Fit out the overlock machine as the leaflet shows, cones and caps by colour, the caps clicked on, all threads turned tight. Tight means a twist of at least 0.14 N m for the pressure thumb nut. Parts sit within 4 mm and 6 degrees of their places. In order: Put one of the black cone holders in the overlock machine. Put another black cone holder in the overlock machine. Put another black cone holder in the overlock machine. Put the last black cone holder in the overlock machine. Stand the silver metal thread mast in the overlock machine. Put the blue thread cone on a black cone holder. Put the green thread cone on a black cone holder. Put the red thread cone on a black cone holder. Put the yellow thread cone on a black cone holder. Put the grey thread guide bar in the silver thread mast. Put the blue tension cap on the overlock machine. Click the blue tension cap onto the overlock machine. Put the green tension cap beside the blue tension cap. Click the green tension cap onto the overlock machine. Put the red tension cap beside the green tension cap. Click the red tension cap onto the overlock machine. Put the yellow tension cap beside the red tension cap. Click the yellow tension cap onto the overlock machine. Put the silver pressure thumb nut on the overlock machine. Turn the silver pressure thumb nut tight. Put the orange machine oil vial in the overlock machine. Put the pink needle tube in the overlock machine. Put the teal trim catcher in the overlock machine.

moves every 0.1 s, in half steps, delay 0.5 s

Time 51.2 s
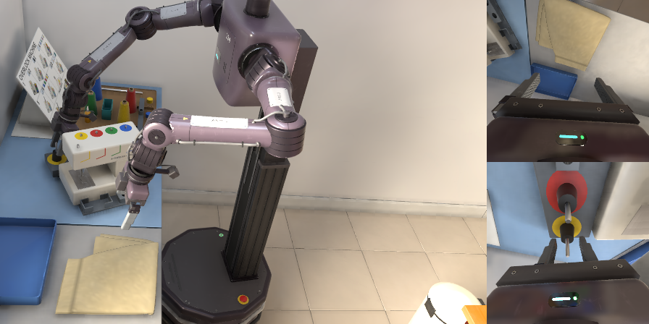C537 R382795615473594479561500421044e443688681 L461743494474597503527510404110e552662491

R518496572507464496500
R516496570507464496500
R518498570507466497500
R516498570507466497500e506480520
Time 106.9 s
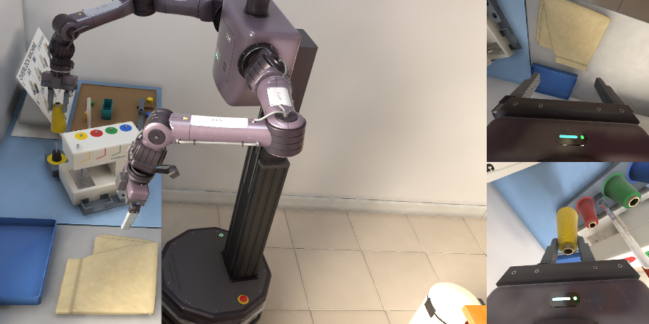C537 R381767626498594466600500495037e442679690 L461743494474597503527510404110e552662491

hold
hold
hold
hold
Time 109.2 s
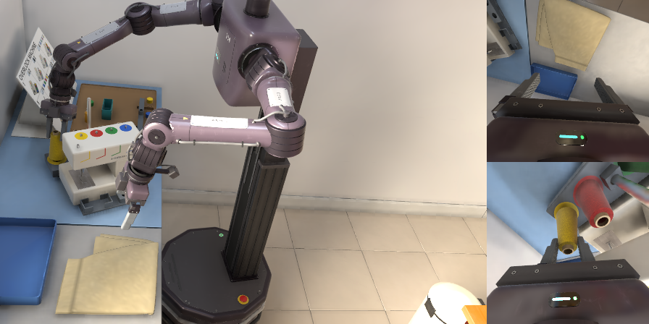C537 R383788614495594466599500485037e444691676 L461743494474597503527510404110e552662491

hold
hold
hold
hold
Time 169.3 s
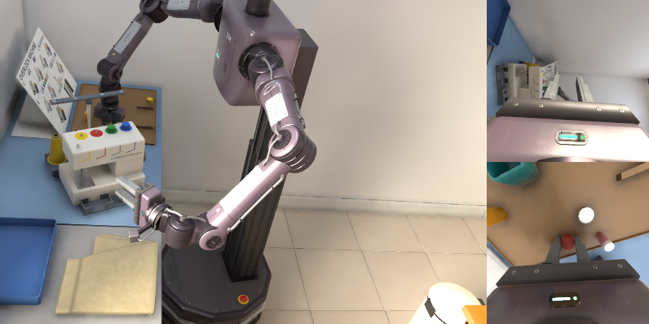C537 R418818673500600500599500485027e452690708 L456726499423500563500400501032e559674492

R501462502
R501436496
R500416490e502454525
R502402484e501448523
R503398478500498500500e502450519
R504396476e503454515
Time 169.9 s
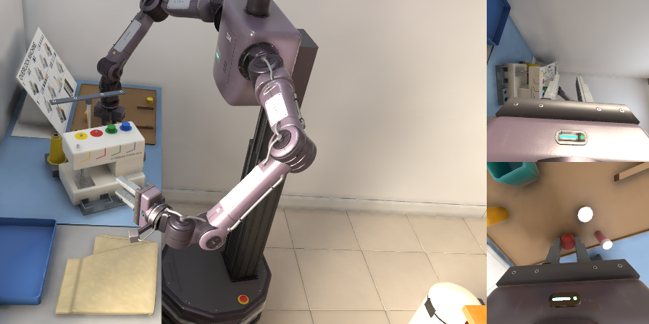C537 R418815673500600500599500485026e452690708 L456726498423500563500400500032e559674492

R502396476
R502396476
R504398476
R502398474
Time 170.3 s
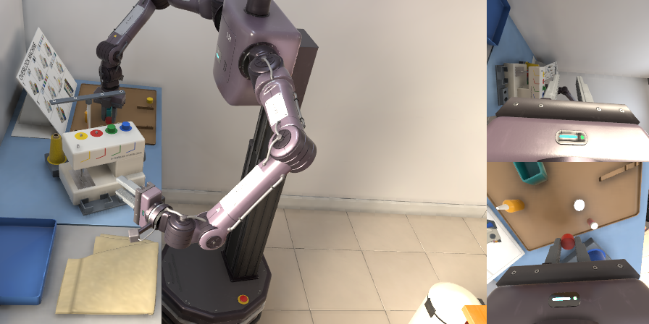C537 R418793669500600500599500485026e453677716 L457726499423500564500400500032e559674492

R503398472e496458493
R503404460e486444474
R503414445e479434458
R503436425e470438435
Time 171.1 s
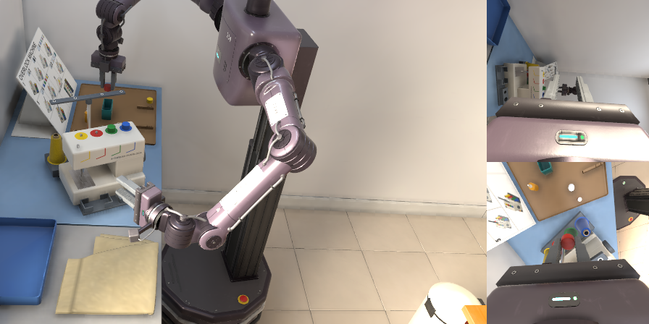C537 R419751656500600500599500486026e454660718 L457725499423500564500400501032e559674492

R505526409
R505550419
R503562427
R504560441
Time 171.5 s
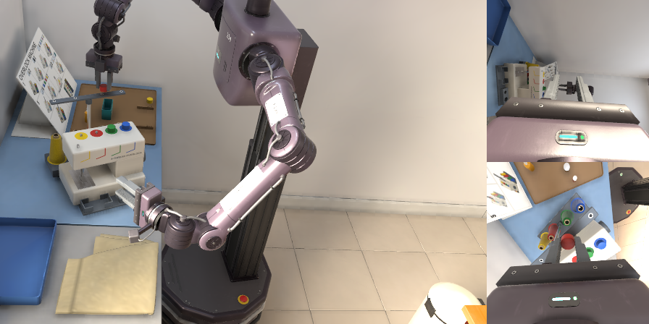C537 R419742635500600501599500486026e447650702 L456726498423500563500400500032e559673492

R503550453
R504534468
R503520480
R502508492
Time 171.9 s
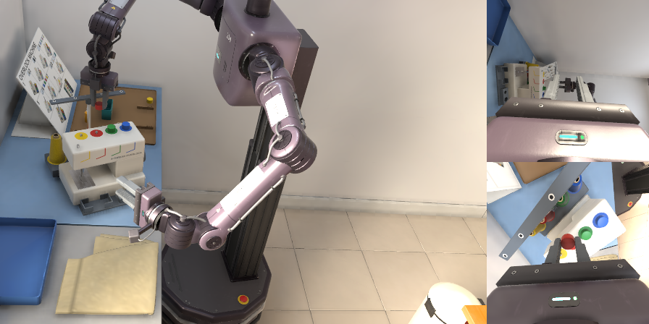C537 R420750615500600500599500486026e442652683 L457726498423500563500400500032e559673492

hold
hold
hold
hold
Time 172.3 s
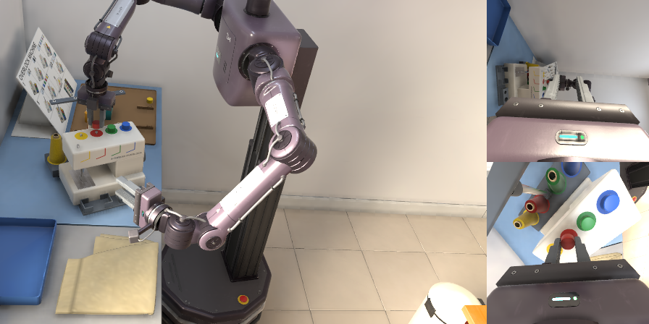C537 R420760605500600500599500486026e440660671 L456726498423500563500400500032e560673492

hold
R501498504
hold
hold
hold
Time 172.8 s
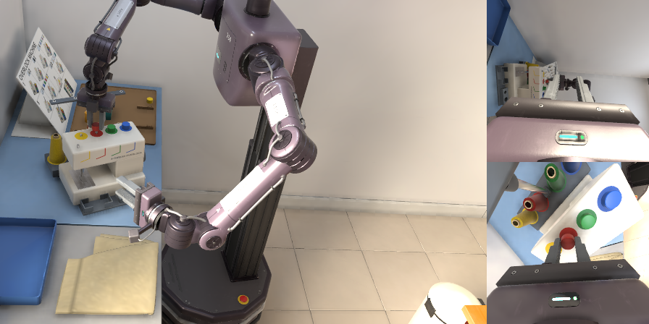C537 R420760604500600500599500486026e440661669 L457726498423500563500400500032e559673492

R503500503
R506506501
R506508501e501500486
R504508501
R501508502500500500500
R501510504
R501508502
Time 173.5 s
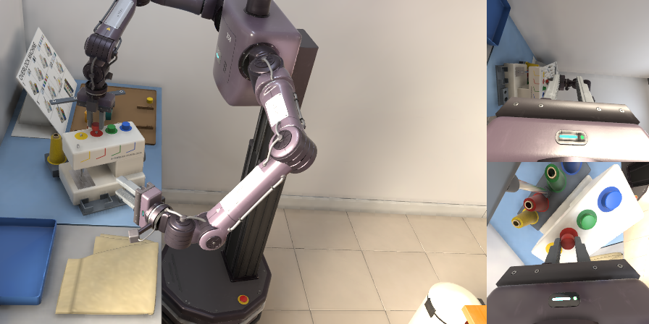C537 R420761604500600500599500486026e440661669 L457726498423500564500400500032e559673492

R501508502
R501506502
hold
R503500503
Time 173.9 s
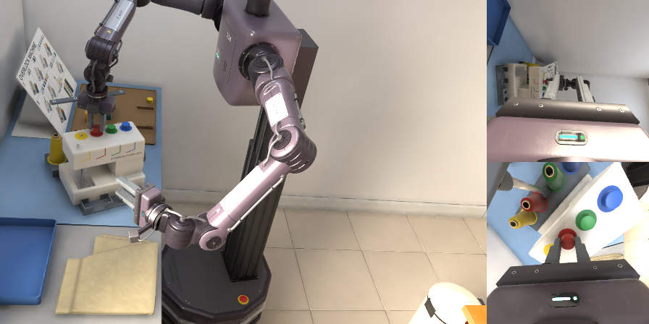C537 R420763604500600500599500486026e440661668 L457726498423500563500400500032e559673492

hold
hold
hold
hold
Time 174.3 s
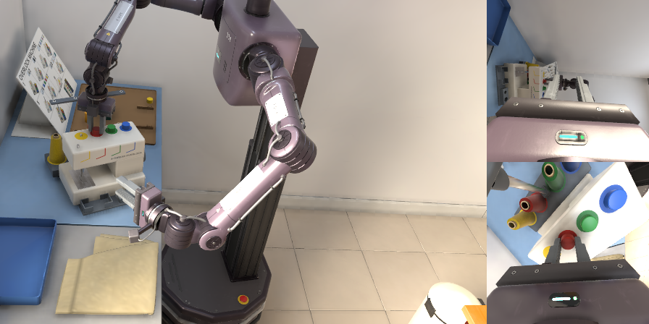C537 R420765604500600500599500486026e440662668 L456726498423500564500400500032e559673492

hold
R503500503
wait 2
R501500502500500500510
R501498502500500500508
R503490505
R503478505
R501476504
R500482502
R500490502
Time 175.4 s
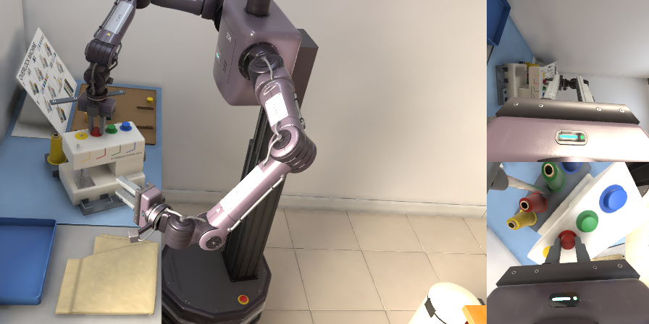C537 R420765604500600500599500486026e440662668 L457726498423500564500400500032e559673492

R501496502
hold
R501498502500500500474
hold
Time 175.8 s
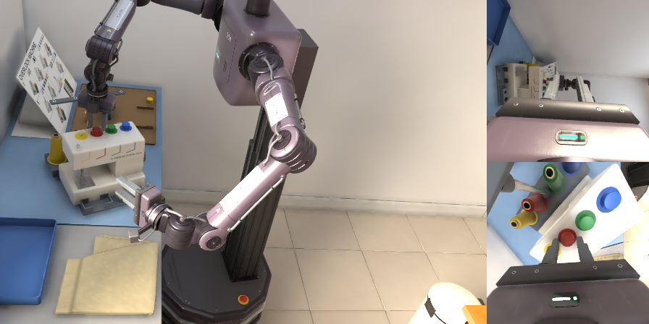C537 R421761604500600500599500486034e440660669 L457726498423500564500400500032e559673492

hold
hold
hold
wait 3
R503504505
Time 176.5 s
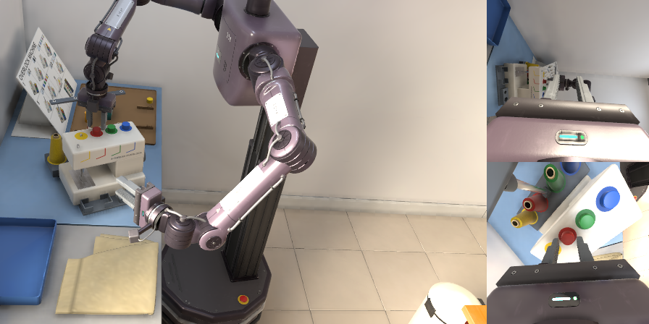C537 R420760604500600500599500486034e440660669 L457726498423500564500400500032e559673492

R503512505
R501518502
R501516502
R501522502
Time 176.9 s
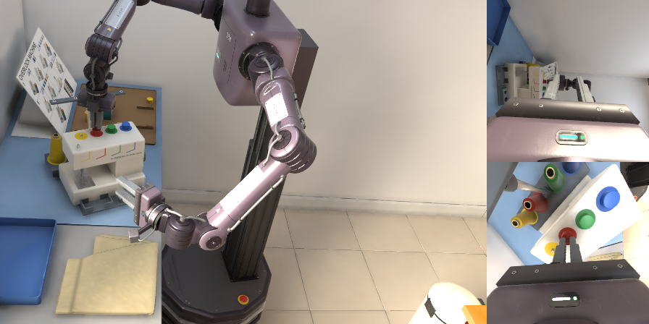C537 R420760604500600500599500486007e440660669 L457726498423500563500400500032e559673492

R501528502
R501530502
hold
hold
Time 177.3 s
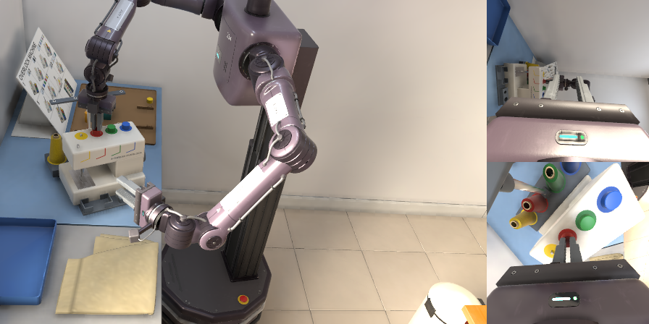C537 R420762604500600500599500486007e440661669 L457725499423500564500400501032e559673492

R501508502
R503486507499498498500
R506454528498490500500
R513428557498480501500e505448567
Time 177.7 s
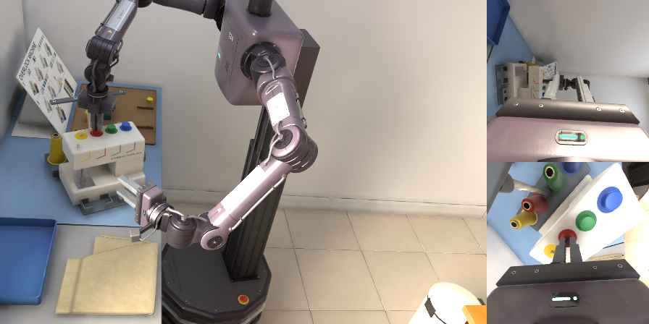C537 R420762604500600500599500486007e440662668 L457725499423500564500400501032e558673492

R521426577496474501500e511446583
R522438588494470501500e518458591
R519454593494466499500
R517466594496466499500
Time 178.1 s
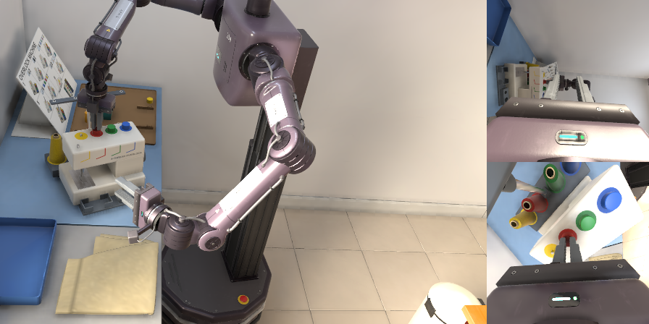C537 R420758606501600500599499489007e440659672 L456726498423500563500400500032e559674492

R517480594496466499500
R518492597497464497535
R522498600497464497500
R522504600495464497500e551506580
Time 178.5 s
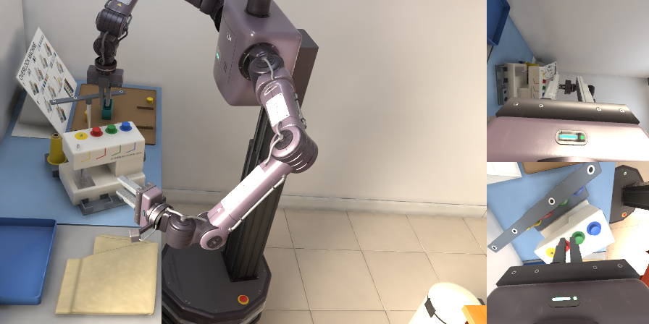C537 R424745622500600496600500508007e443650688 L457725499423500564500400501032e560673492

R522516600495464497500e553514572
R520530597497464497500
R519544593497466497500
R518554589497468497500
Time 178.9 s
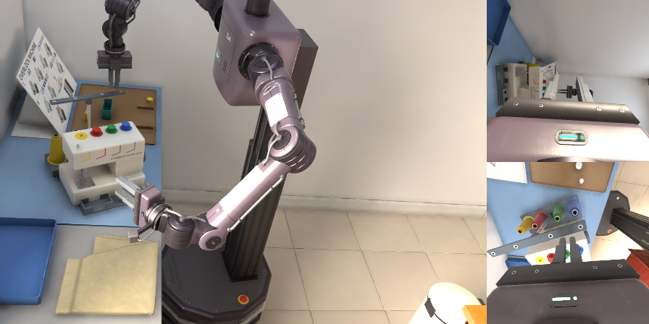C537 R428742643503600494594500535008e452649710 L456726498423500564500400500032e559673492

R518558589499468498500e543544543
R518560587499468498500e542544539
R518560587497470497500e541536528
R518558587497468497500e535532525
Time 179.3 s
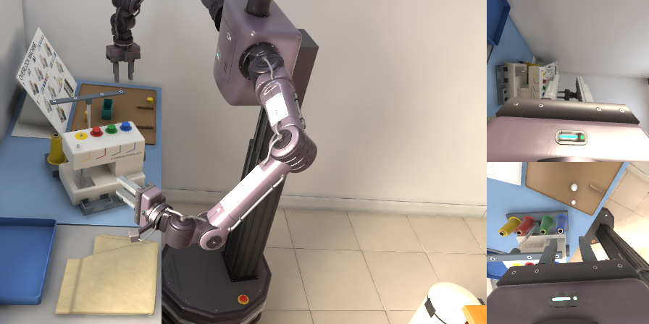C537 R433748666508599491579500561042e467655731 L457725499423500564500400501032e559674492

R518556587499468498500
R518558587499468498500
R517558586499468498500
R518558587499468496500
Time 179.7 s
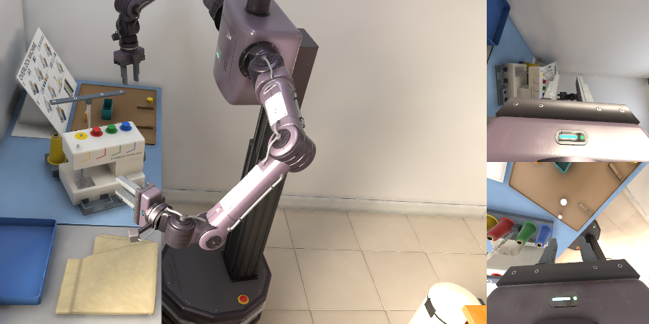C537 R437760683512599491565500576042e475662738 L456725499423500563500400501032e559673492

R519558585499468496500
R518558587499470498500
R518556587499470498500e493514494
R518556587499468496500e486516490
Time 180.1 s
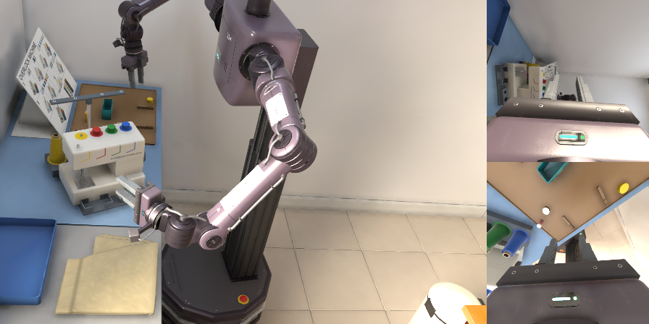C537 R440773702516598492544500590042e483668742 L457725499423500563500400501032e559674492

R519558585499468496500e480520487
R517556582500470498500e478522487
R516548572500474498500
R511536556500480498500
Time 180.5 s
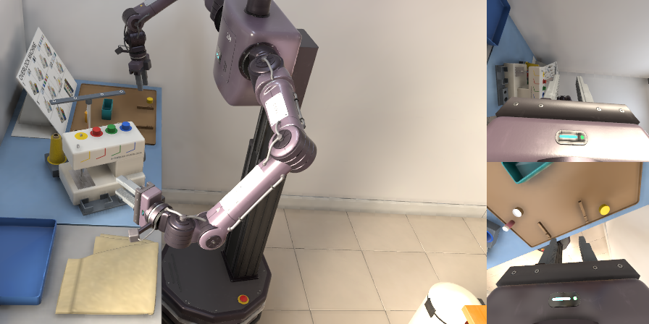C537 R445786721521598495522500597042e484670743 L456725499423500563500400501032e559674492

R507524539500486498500
R508516527500490500500
R505508514
hold
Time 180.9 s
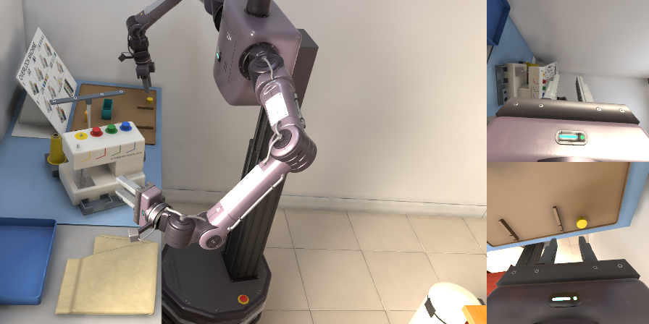C537 R448799740525597500499500600042e480674741 L456725499423501563500400501032e559674492

hold
hold
hold
hold
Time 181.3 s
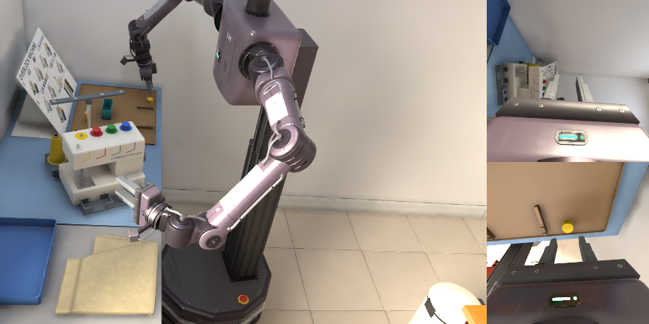C537 R450804748526597502489501599042e477677738 L456725499423501563500400501032e559674492

R500498498
R501498496
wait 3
R503520503
R503542503502498499500
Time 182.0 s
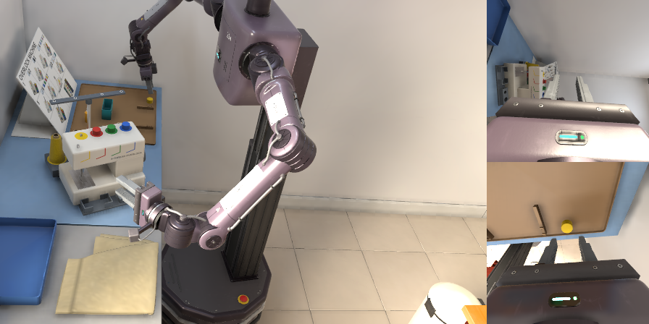C537 R450804747526597502489500599042e477677738 L456725499423500563500400501032e559674492

R504552501
R502552500500500500500
R503538503
R502522500
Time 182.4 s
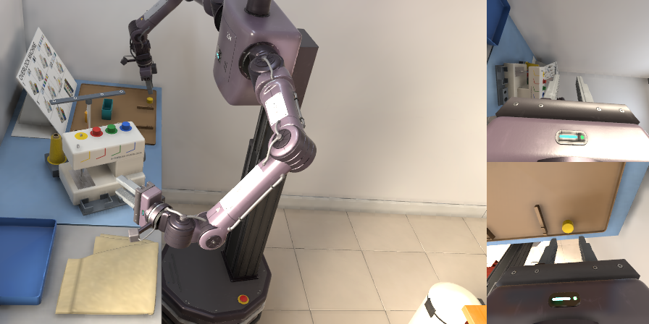C537 R450805747525597502489500599042e477677738 L456725499423500563500400501032e559674492

hold
R502500500
R502498500500500502460
R502498500500500500460
